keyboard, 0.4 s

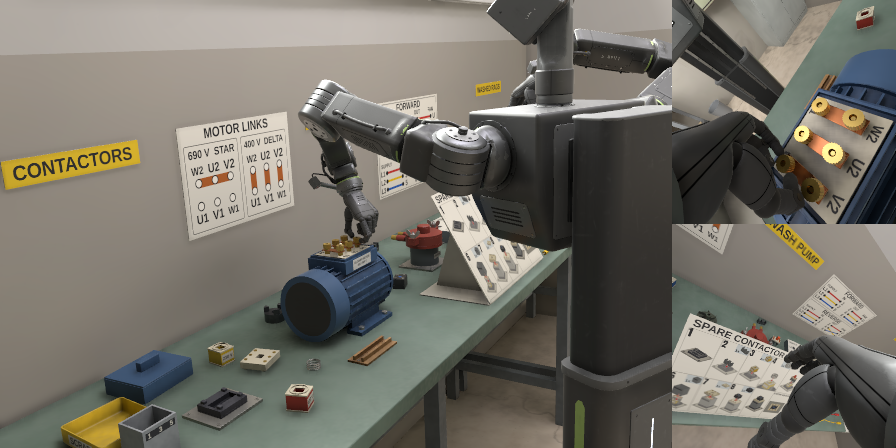R 443 168 1619, 0 100 0, -50 0 86, 81, tips 13 -10 103, 18 89 104, 3 90 105, -11 90 102, -24 88 86. L 23 411 1523, -10 98 14, -58 -17 80, 13, tips 14 -21 91, 14 -57 92, 6 -36 62, -8 -34 55, -18 -32 50. Base. Camera 599, -2 23 97, 100 7 0

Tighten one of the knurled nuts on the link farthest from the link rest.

L> r9 little 0 -1 1
